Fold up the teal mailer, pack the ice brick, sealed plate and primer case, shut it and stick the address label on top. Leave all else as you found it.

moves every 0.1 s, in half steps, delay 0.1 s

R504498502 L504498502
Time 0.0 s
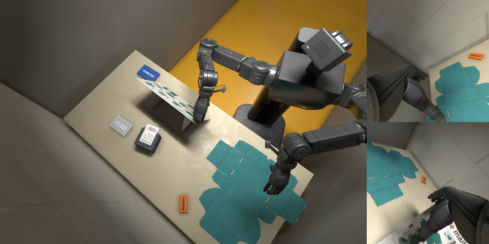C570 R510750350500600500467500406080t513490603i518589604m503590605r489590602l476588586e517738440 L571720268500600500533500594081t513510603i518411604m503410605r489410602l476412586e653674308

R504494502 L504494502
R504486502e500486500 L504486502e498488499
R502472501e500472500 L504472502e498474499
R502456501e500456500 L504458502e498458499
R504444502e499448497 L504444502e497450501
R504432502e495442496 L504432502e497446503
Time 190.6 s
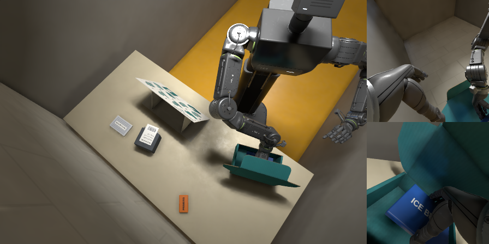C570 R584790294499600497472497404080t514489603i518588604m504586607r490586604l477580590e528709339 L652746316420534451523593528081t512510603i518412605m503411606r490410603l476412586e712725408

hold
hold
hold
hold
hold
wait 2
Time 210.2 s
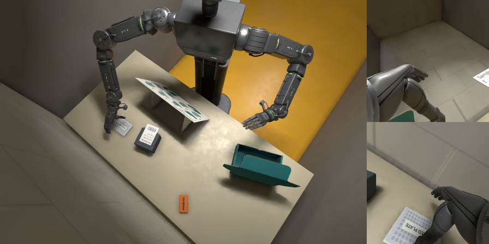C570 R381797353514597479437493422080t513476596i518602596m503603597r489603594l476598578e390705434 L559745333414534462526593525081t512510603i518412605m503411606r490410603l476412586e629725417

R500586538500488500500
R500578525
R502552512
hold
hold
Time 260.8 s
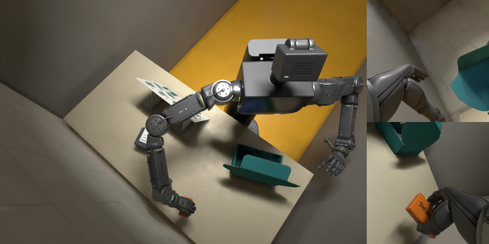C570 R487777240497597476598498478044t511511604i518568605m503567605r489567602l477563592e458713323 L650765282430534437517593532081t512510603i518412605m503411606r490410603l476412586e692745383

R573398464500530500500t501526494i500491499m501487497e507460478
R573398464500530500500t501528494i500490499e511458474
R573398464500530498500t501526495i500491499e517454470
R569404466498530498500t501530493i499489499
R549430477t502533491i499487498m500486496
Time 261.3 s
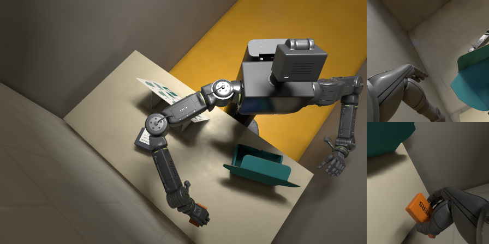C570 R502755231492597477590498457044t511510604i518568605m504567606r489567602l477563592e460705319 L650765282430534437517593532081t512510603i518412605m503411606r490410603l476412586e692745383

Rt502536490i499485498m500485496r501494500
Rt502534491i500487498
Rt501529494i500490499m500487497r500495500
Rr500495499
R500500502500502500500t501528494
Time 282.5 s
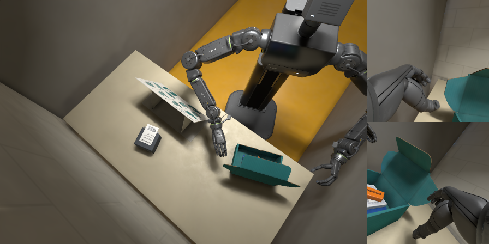C570 R535778311519582446506445417073t513498605i517583606m503584605r490584602l477586587e496737421 L640766274416548474489531594044t513489605i518433605m503432605r490432602l477430592e724744362

R474478491497522457500t500498499i500500499l500500501 L469502476520470529500
R474478491497524457500t500506501i500496501m500498500r500498500l500498501 L465500482520470531500
R474480491497524457500t500514501i500492501m500495500 L462502485520470531500
R475480493497524457500t500502500i500498500m500499500r500498500l500498501 L460500487520470529500
R475480493497524457500t500507500i500496500m500498500 L467500489516476524500
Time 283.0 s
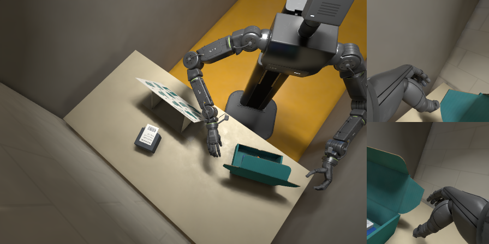C570 R530774309533574441477446419067t513501606i517580606m503582605r490582602l477583589e498742424 L635766268414535463466513593044t513489605i518433605m503432605r490432602l477430592e712758363

R475480493497524457500t500492499i500503499m500499500r500498500l500498501
R477482493497524457500t500502500i500498500m500496500
R481482491495524458500t500492499i500503500m500500499r500498500l500499500
R486484490495524458500t500501500i500498500m500499500e523534499 L501500502500498500500
R489486487497524457500t500496499i500501500m500501500e525536494 L501500502
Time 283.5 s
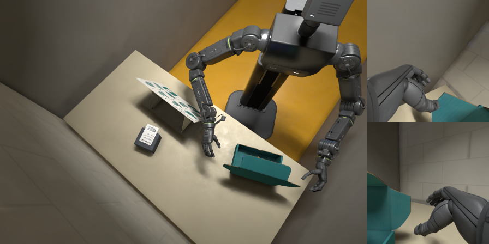C570 R524769307545559432445458428060t513505606i517577606m503577605r490579602l477580590e502749426 L630766266415528455453500588044t513489605i518433605m503432605r490432602l477430592e703765364

R497490484497524457500t500503500i500498500m500498500
R502492480498524459500t500512500i500494500m500496500
R510496480497524457500t501519499i500490500m500494500
R514498477497524457500t500495499i500503499m500502500
R517500476497524457500
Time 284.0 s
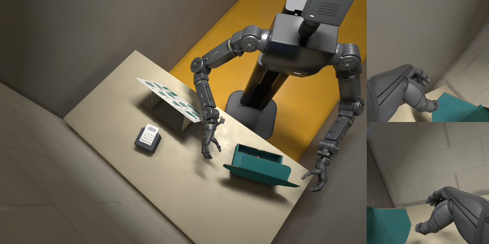C570 R523767303548542423423478440048t513512605i517571606m503574605r490578602l477577591e509758424 L630767266415528455453500588044t513489605i518433605m503432605r490432602l477430592e703765364

R519502475498524459500
R517502480498518467500i500503500
R512502490498512480500
hold
R503498501499502498500
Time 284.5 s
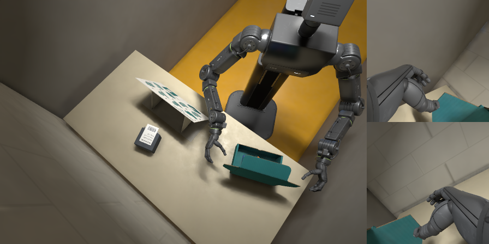C570 R527767297546528416412499452064t513501604i517578605m503578605r490578602l477577591e521768419 L630767266415528455453500588044t513489605i518433605m503432605r490432602l477430592e703765364

hold
hold
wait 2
L501496502
R503498503
hold
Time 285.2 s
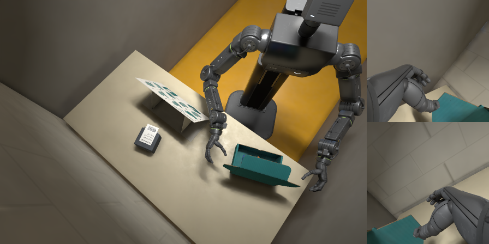C570 R527766297545528415412500453065t513501604i517578605m503578605r490578602l477577591e522768419 L630767266415528455453500588044t513489605i518433605m503432605r490432602l477430592e703765364

hold
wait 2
Rt500498500i500502500m500501500
Rt500495500i500506500m500504500r500502500
Rt500491499i500509499m500508500r500506500l499506498
Rt500491499i500508499m500510500r500507500l500506497
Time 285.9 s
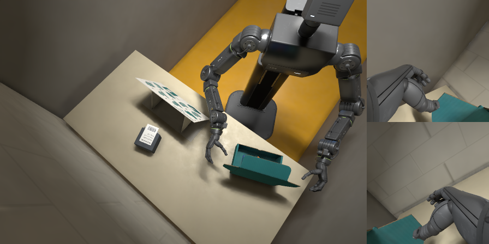C570 R527766297545528415412500453071t512497604i518582605m503580605r490579602l477577591e522768419 L630766266415528455453500588044t513489605i518433605m503432605r490432602l477430592e703765364

Ri500505499r500507500l499509495
Rm500504500r500506500l499508496
Rr500505500l499506497
Rl499504498
R505498496t500503501i500494501m500496500r500496500l500496502 L494498502
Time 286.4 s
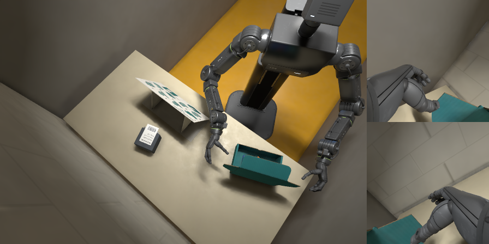C570 R527766297545528415412500453080t512490603i518589604m503589605r490590602l476587586e522768419 L630766266415528455453500588044t513489605i518433605m503432605r490432602l477430592e703765364

R521498481t500508501i500488501m500491500r500489500l501491504e509502476 L470498499
R541498464t500511501i500486501m500488500r500488500 L445498492
R556500451t500512500i500488500m500488500r500489500l500493503 L427498487
R556500451t500511500i500490500m500488500r500488500l500492502 L427500487
R540498467t500510500i500496500m500493500r500494500l500492501 L450498493
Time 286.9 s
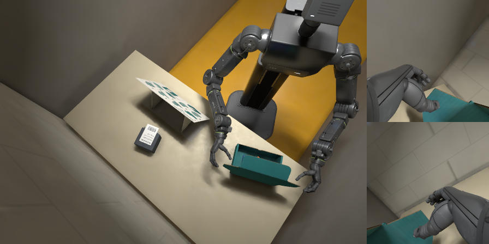C570 R534767291545528415412500453059t513502605i517573605m503576605r490576602l477577591e525770414 L621766264415528455453500588044t513489605i518433605m503432605r490432602l477430592e696767362

Rt500506500i500496500m500495500r500495500
R508496498t500501500i500499500m500499500r500497500
Rt501509499i500494499m500497499r500493500l500495500 L499498504t500496500i500504500m500503500r500503500l500504500
Rt500502500i500498500m500497500r500498500l500496500 Lt500495500i500505500m500505500r500505500l500505500
Rt500504500i500495500m500495500r500495500l500494500 Lt500495500i500505500l500505500
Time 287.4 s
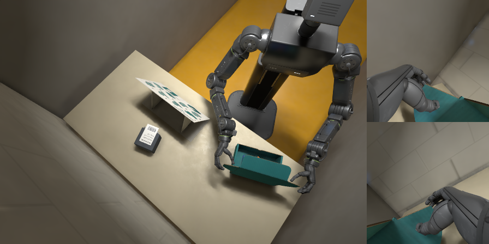C570 R538766288545528415412500453042t513512604i517566605m503569605r490567602l477568591e530771409 L616766264415528455453500588041t513487605i518434605m504434605r490433602l477432592e691769360

Rt500504500i500495500r500495500l500494500 Lt500495500i500505500m500505500r500505500l500505500
Rt500504500m500495500l500494500 Lt500496500i500505500m500505500r500505500l500505500
Rt500504500i500495500m500495500r500495500l500495500 Lt500496500i500506500m500505500r500505500l500505500
Rt500504500i500496500r500495500l500495500 Lt500495500i500506500m500505500r500505500l500505500
Rt500504500i500496500m500496500r500495500l500495500 Lt500495500i500506500m500505500r500505500l500505500
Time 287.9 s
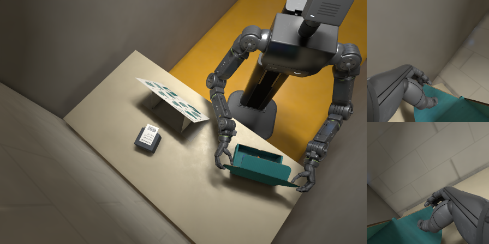C570 R537766288545528415412500453031t513517604i517560605m503562605r490560602l477560591e530771409 L616766264415528455453500588026t513481605i518443606m504442605r490441602l477440592e690769360

Rt500504500i500495500m500495500r500495500l500495500 Lt500495500i500506500m500505500r500505500l500505500
Rt500504500i500496500r500495500l500496500 Lt500495500i500506500m500505500r500505500l500505500
Rt500504500i500496500m500496500r500495500l500496500 Lt500495500i500506500m500505500r500505500l500505500
Rt500504500i500495500m500495500r500495500l500496500 Lt500494500i500506500m500505500r500505500l500505500
Rt500504500r500494500l500496500 Lt500500499i500506500m500505500r500499500l500505500
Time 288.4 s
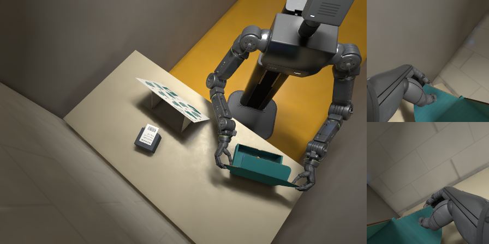C570 R537766288545528415412500453019t513523604i517553605m503556605r490553603l477553591e530771409 L616766264415528455453500588013t513475605i518451606m504449605r490447602l477447592e690769360

Rt500504500i500495500m500495500r500496500l500496500 Lt500500499i500501499m500505500l500505500
Rt500505500i500495500m500495500r500500499l500496500 Lm500505500r500498500l500505500
Rt499500500i500495500m500495500l500501500 Lm500505500l501500500
Ri500495500m500495500l500501500 Lt501491498i499506499m500501499r500501500l501502499
Ri500500499m500495500
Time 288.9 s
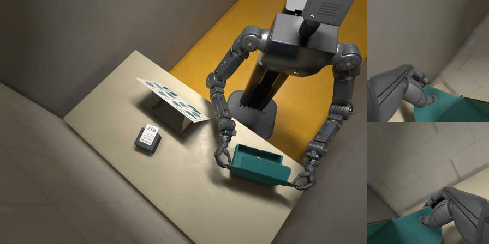C570 R537766288545528415412500453010t513525605i517547606m503548605r490551602l477550592e530771409 L616766264415528455453500588009t513475604i518453605m504456606r490446602l477451592e691769360

Ri500500499m500495500 Lt501491498i500507499r500502499l500501500
Rt501507498i500495498m500499499 Lt501490498i500507498m500502499
Rt503524491i499486495m500496497r500498499l500499500 Lt501489497i500508497
Rt505535483i498480492m501492495r500496499l501498499 Lt501487497i499509497m500503499l501502500
R504500505500504500500t505533483i498482491m501491495l501497499 L497500505500496500500t501486496i499509497m500504499
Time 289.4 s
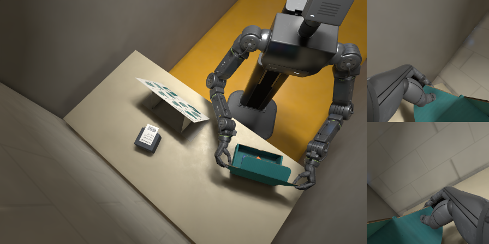C570 R538766288545528415412500453002t512529603i517544604m503545605r490551601l476551592e530771409 L616766264415528455453500588004t512472604i518456605m503455605r490448601l476452592e691769360

R509500516500518500500t505532482i498481490m501489494r500497499l501497499 L500500519500482500500e472524525
R520500529500532500500t504527485i498484491m500490494r500497499 L499500536500468500500t502485495i499510496m500505498l501502499e447542550
R532502542500542500500t505531482i497482491m499490494r500496499e610548518 L496502554498458501500t502483494i499511496e424554570
R540502548499542498500t505534479i498481489m497489493e604540518 L490504562499458503500t502482494i498511496
R548504546497534499500i498480489r501496498l501497500e575526518 L482504564499466503500t502482493m501506497r500501500
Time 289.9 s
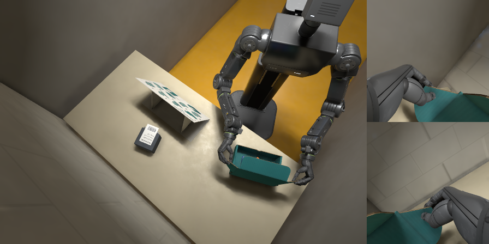C570 R540767291533529410406500465000t513532603i517542604m507544604r489549601l477549591e540776411 L616766268422529444441500581001t513471604i519458605m503456605r490448601l477454591e685774366

R547504537497522499500t506534478i498478488m497486492r501495498e543514516 L479504559499478503500t502481492i498511495e453524550
R537502524e522506510 L483502539
Re509502503 L490500522t502481492i499513494m500507497r500501500
L496498508500498500500
Ri498477487m500487493r500499500 Lt502479491i495514493r500502500
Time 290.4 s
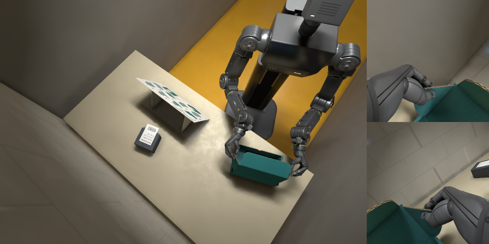C570 R547768298519528406402500481000t513533603i517542605m505543604r490545600l478546591e550780414 L614767278432528432429500571000t513469604i520459605m503457605r490450601l477455591e676779376

R503498501500500500500 Lt503478490i497515493m501507496
hold
Lt503476489i497516492m502508496r500502499
R514500504500502500500t504529484i498483491m501493496e501500497 L491500511t503475488i497517491r500502499e497500499
R532504509500504500500t503524488i499486493m501495497r500500501l499500500e505500496 L479502526500496500500e494502502
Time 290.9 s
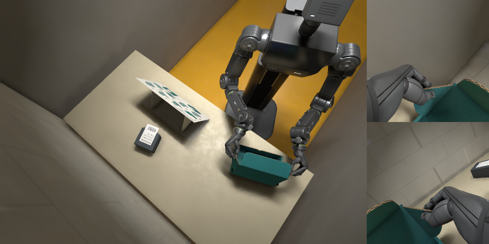C570 R547767298518528406402500481000t513532603i517541605m503542604r490545600l478546591e550780414 L614767278432528432429500570000t513468604i518459605m504457605r490452601l477455591e675779376

R548510514500508500500t502519492i499488495m501495498l499501500e507502496 L468508537500492500500t503480491i498515493m500506497e490502503
R556514518500510500500t501516493i499489495m500494497e509502495 L462514546500490500500t502483492i498514493m499505497r500500501l500499500e488502502
R551522522502508499500t501514495i500489496m500495498e502500499 L468522546500492500500t501485493i499513494m499504498r500499501e492504509
R542530527t500512495i501489495e497502511 L479530546502494499500t501486494i499513494e498506520
R531536532504500499500t499511496i499488495m501494497e497502524 L491538545t501488496r500501500
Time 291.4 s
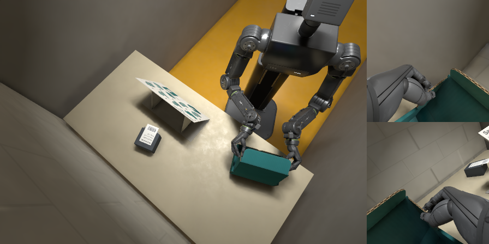C570 R555770301512528405401500487000t514532603i518545606m503545605r490545601l477547591e551780414 L609769284437528428425500566000t513469604i517456606m504456605r490452601l477454591e674780377

R521542533t498510497e499504532 L500542540504500499500t500489496i502514494
R515546533504498501500t499510497e501504535 L505546536503502497500t500490497i503514495l500499500
R512548532504498501500i499488496e498504534 L510550532505504496500m501505497
R507552529506498500500m501496498 L511552528505504496500t499489496m500504498e516504537
R503552529506498500500t499510497 L514550523m500501500e511504536
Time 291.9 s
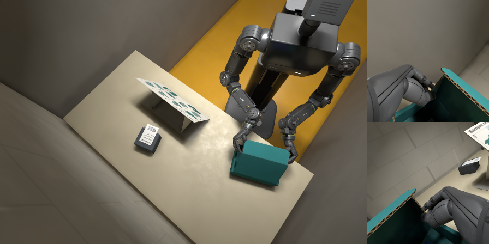C570 R559779309511530405401499489002t513530604i519547607m503543605r490545601l477547591e551781420 L610779293438530427424500565002t515471604i521455606m504458604r490453601l477453591e677781384

R498542521 L510540518503502497500t498487496m500499501l500499501
R498526513 L506526511
R499512504502498499500 Lt500487496m500502499
R501504502 Ll500501500
hold
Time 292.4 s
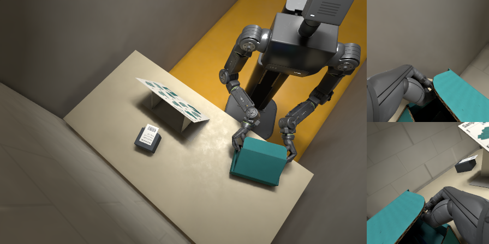C570 R559785312511532406401500488001t512530604i518545606m504543604r490545601l477547591e550781425 L612785296439532428424500565001t513471604i522457606m504458605r490453601l477452592e678781390

hold
Rt500507498i499492497m500498499
Rt500502499i500498499m500499499
Rt500499500i500501500m500501500r500501500l500501500 Lt502487496i495513495m500500499l500501500
Rt500499500i500501500m500502500r500502500l500502500
Rt500498500i500501500m500503500r500503500l500503500
Rt500497500i499501500m500503500r500503500l500503500
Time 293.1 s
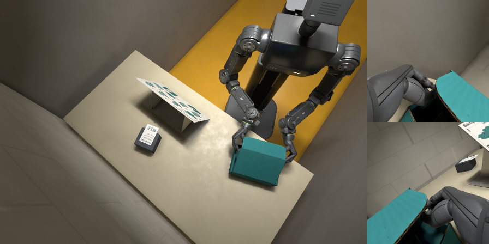C570 R559785312511533406401500488005t512529604i519549607m504544604r490546601l477549591e550781425 L612785296438532428424500565000t513471605i523458605m503459604r490453601l477454592e678781390

Rt500494500i500506499m500508501r500507500l500506500 Lt502487496i493512495m500501500l500501500
Rt500489500i500513498m500512501r500510500l500510501
Rt500492500i499514497m500511501r500510501
Rt500497500i499511497m500507500l500506500
Ri499502499m500503500
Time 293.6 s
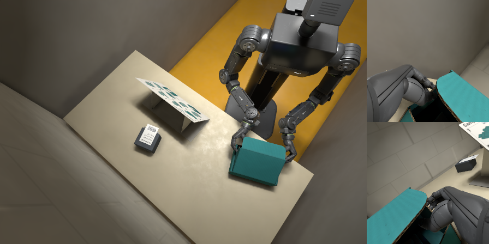C570 R559785312512533406401500488028t512519604i518562605m504557605r490557602l476559592e550781425 L612785296438532428424500565000t514472605i523459605m503459604r490453601l477455592e678781390

Rt500501500i500497501m500502500
R499496509503498501500i500495502
R498488534513490507500i500496501m499500500
R491478557523480512500t500496500i500502500m500503500r499504500l500505500
R470468564530472516500
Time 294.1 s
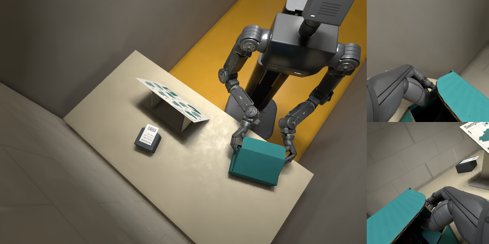C570 R559785315514536408401499485027t512520604i518559605m503560605r490559602l476561591e549781426 L612785296438532428424500565000t514472605i523459605m503459604r490453601l477455592e678781390

R449460552531470518500i500503500l501503500e388456531 Lt503486495l500501500
R445452532529468518500t500494500i500505500m500505500r500505500l501505500e380446511
R452446515525466519500t500497500i500502500m500503500r500503500l500502500
R475444500519462521500t500494500i500506500m500506500r500506500l500504500
R493444492515460522500t500498500i500502500m500502500r500502500
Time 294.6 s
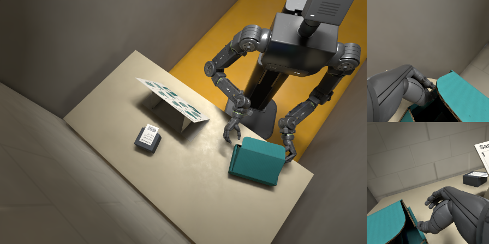C570 R550776323527557422408492462039t512513604i518565605m503566605r489566602l477567592e528772432 L612785296438532428424500565000t514472605i523459605m503459604r490453601l476455592e678781390

R507442483512460524500t500494500i500506500m500506500r500506500l501505501
R513440481511460522500t501498500i500502500m500502500r500502500l500503500
R518440478511458522500t501493500i500507500m500507500r500507500l501503500
R523442478511458522500t500498500i500502500m500502500r500502500l500502499
R534450475509458522500t500494500i500506500m500506500r500506500l500504499
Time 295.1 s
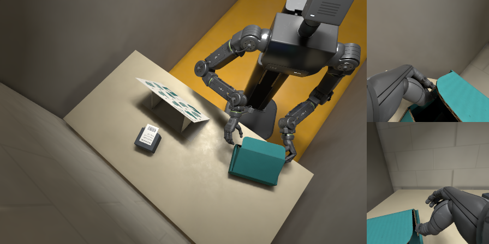C570 R551766320536568436423483439050t513508604i518571605m503571605r489571602l477572592e514762424 L612785296438532428424500565000t514472605i523459605m503459604r490453601l477456592e678781390

R552458471509458522500e480464429
R581476464510458520500t500496500e506482412
R607490460510460520500e529496399
R625502457510460520500
R627508458509462520500
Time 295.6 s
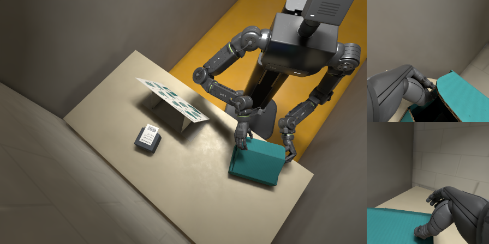C570 R567759313542579455451479416061t513502605i518576605m503577605r489577602l477576591e511756408 L612785296438533428424500565000t514472605i523459605m503459604r490453601l477456592e678781390

R618520463509466520500l500501500
R599536469506474519500
R573554479503486518500l500501500 Lt504486495i494511495l501501500
R548562487502496514500l500501500e540518479
R526546496501500510500
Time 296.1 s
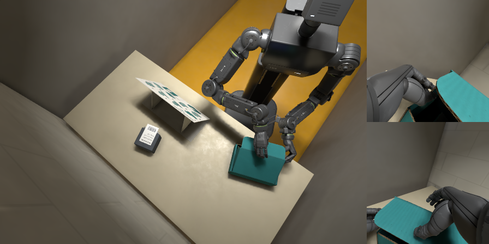C570 R587766306537587468471478407062t513502604i518577605m503577605r489577602l477577591e523758391 L612785296438533428424500565000t515472605i520459605m503459604r490453601l477456592e678781390

R513524500 Lt503488496i498506497
Lt501492498i500502499m500499501r500499500
Lt500493498i500502499m500498501
Lt500493498
R503502501 Lt500492498i500505499m500500499
Rm500499500r501498500 Lt500496499i500503499m500501500
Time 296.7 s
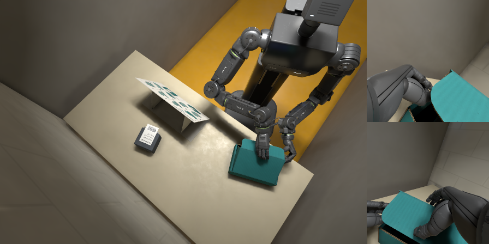C570 R589771306534588468472477407062t513502605i518577605m503577605r489578602l477577591e526759390 L612785296438533428424500565001t514471604i518458605m503458605r490453601l477457592e678781390

Lt501500500i500500499
Lt500501500i500498500m500499501r500499500l500499500
Lt500501500i500495501m500498500r500498500l500498500
Rr500498500 Lt500502500i500495501m500497500r500497500l500497500
Lt501503500i500494500m500496500r500496500l500496500
Rt500501500 Lt500508500i500485499m500487501r500491500l500490500
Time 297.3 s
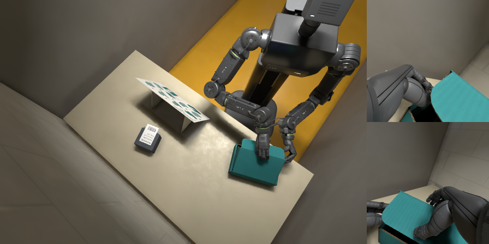C570 R590771306534588468472477407062t513502604i518577605m503577605r490578602l477577591e526759390 L612785296438533429424500565005t514474605i517458605m503457604r490451601l477455592e679781390

Lt499508500i500481499m500486501r500490501l500487500
Lt498504499i500487499r500494501
Li500495500l500493500
Rr499498500 Lt499499500m500498500
hold
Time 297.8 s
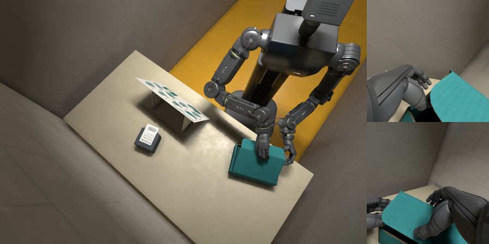C570 R590771306534588468472477407062t513502604i518577605m503577605r490577602l477577591e526760390 L612785296438533429424500566027t513481604i517440605m503442606r490441602l477441592e679781390

Rt500502500m500499499 L516494516499508498500r500499500l500499500
L537486539498522494500
L566486538497534490500
Rt499502500 L588492514499542490500t500498500i500499501m500501500r500501500e655442485
L584502474499544490500i500501501r500504500l500503500e644430451
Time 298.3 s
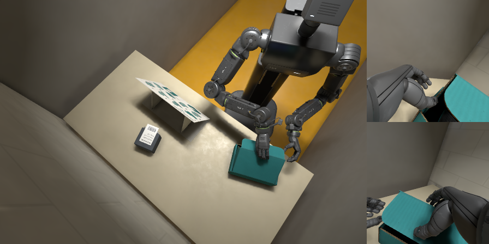C570 R590771306534588468472477407062t513502604i518577605m503576604r489577602l477577591e526760390 L618784301431535437433503575027t513481605i517441605m503441605r490440602l477439592e689779392

Rm500500501r500497501 L564510442498544488500t501488497i500505499m500504499r500506500l500506500e613428425
L530516417496542489500t500497500i500504500m500503500r500503500l500502500e567438406
L502522401496542489500t500496500i500506500m500505500r500506500l500505500e530448390
L480526391498542488500m500504500r500506500l500505500
L471530388498542488500t500497500i500506500m500505500
